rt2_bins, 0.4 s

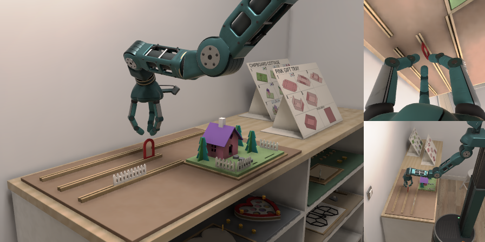R 601 -84 909, 0 1 -100, -39 92 0, 23, tips 0 -20 153, 17 10 152, -17 10 152. Base. Camera -107 744 1193, 56 -80 -23, -82 -57 -1

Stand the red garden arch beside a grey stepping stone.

0 128 128 126 128 128 128 215 128 128 128 128 128 128 128 128 128 128 128 128
